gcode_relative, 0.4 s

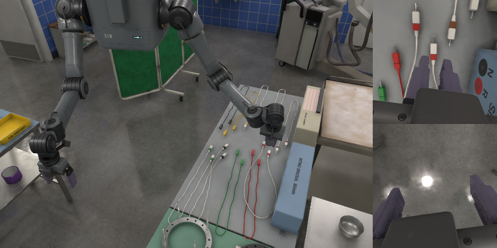R 585 -149 101, 0 0 -100, 0 -100 0, 94. L 212 671 86, -25 9 -97, 31 95 1, 19. Base. Camera 1197 503 996, -75 -17 -65, -19 98 -3

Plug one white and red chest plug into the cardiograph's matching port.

T2 G91 G1 X6.0 Y0.2 Z-2.2 A0.0 B0.7 C8.7 S18.5
